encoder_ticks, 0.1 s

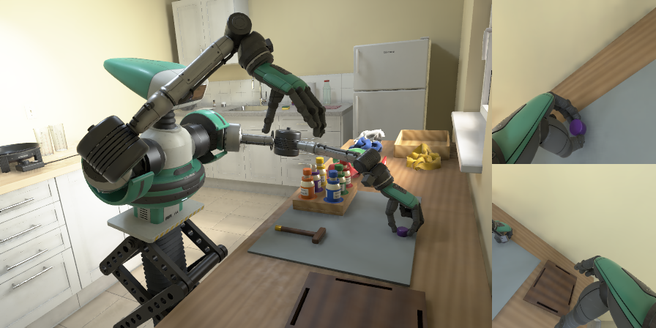R joints 123 38 -69 90 -101 102 -131, 534 -141 380, -1 0 -100, 100 0 -1, 96, tips 15 -12 123, 21 106 124, 4 106 125, -13 107 122, -28 104 102. L joints 89 30 -81 60 59 -57 36, 730 192 25, 1 -1 -100, -100 0 -1, 24, tips 15 -26 124, 24 -65 126, 6 -65 125, -10 -41 65, -21 -39 59. Torso joints 204. Base. Camera 789 -793 509, -48 84 -27, 88 47 -8
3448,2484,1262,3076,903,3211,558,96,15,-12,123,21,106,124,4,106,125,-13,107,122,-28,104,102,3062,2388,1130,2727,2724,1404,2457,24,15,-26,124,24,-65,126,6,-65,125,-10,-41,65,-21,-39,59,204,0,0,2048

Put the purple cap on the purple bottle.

3448,2484,1262,3077,903,3211,558,96,15,-12,123,21,106,124,4,106,125,-13,107,122,-28,104,102,3073,2391,1136,2732,2729,1389,2453,8,17,-39,121,23,-59,124,6,-60,124,-10,-41,63,-21,-39,56,204,0,0,2048
